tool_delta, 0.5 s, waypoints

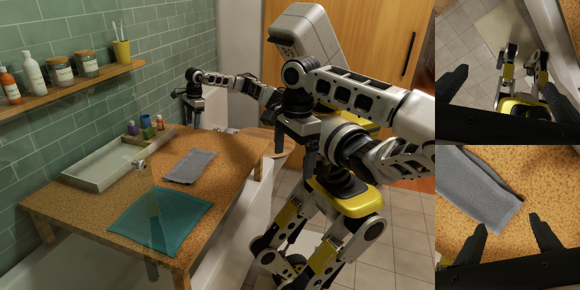R -131 533 1151, -11 99 -6, -49 0 87, 63. L 161 374 581, 0 100 0, -35 0 94, 110. Base. Camera 689, -2 49 87, 100 4 0

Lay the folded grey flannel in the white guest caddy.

R500500501500500500500 L500500500 B500500538
